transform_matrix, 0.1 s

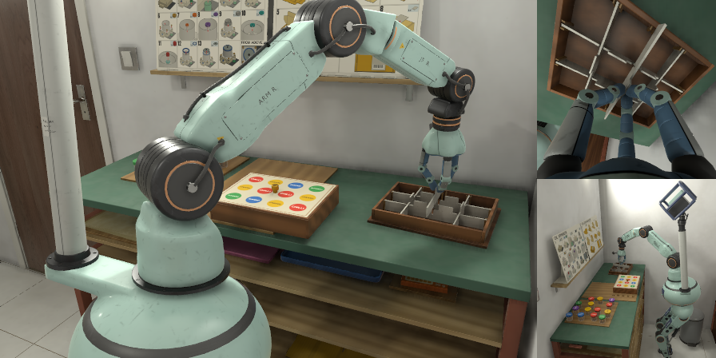R 519 -342 86, 6 2 -100, -12 -99 -2, 0, tips 0 -10 147, 5 4 146, -6 4 146. Base. Camera -569 -458 535, 82 44 -37, 45 -89 -5
matrix: 0.991 -0.116 0.060 0.519 -0.117 -0.993 0.017 -0.342 0.058 -0.024 -0.998 0.086; gripper: 0.000; thumb: 0.000 -0.010 0.147; index: 0.005 0.004 0.146; middle: -0.006 0.004 0.146
base: 0.000 0.000 0.000

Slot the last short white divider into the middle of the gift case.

matrix: 0.991 -0.116 0.061 0.519 -0.117 -0.993 0.017 -0.342 0.058 -0.024 -0.998 0.081; thumb: 0.000 0.001 0.141; index: -0.007 -0.004 0.138; middle: 0.006 -0.004 0.138
